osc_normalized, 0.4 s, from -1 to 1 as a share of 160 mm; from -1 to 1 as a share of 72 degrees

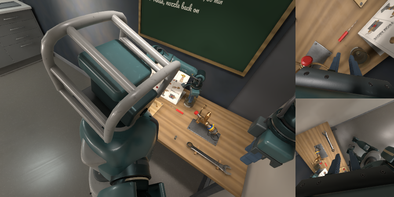R 358 -160 505, 1 0 -100, -80 -60 0, 28. L 501 356 141, 0 0 -100, 31 95 0, 27. Base. Camera 53 -253 850, 15 66 -73, 99 -15 7

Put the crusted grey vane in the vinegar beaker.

[0.000, 0.000, 0.000, 0.000, 0.000, 0.000, 0.50, -0.330, -0.492, 0.195, -0.004, -0.005, -0.309, 0.50, 0.000, 0.000, 0.000]
